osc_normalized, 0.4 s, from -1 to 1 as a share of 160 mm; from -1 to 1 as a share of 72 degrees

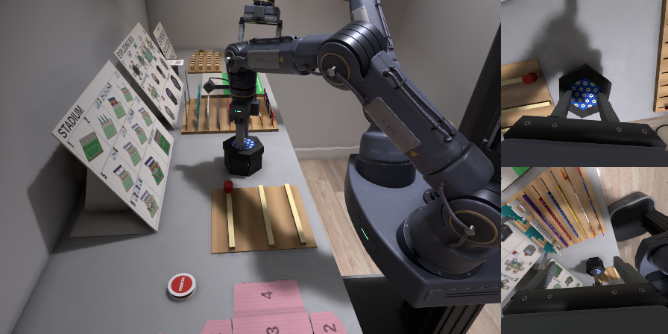R 385 -541 255, 15 40 -91, -94 34 0, 110. L 451 -218 95, 0 0 -100, -25 -97 0, 48. Base. Camera 491 612 567, -6 -82 -57, -100 7 1

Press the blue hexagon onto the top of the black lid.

[0.000, 0.000, 0.000, 0.000, 0.000, 0.000, -1.00, 0.002, 0.000, -0.053, 0.000, 0.000, 0.000, 0.13, 0.000, 0.000, 0.000]
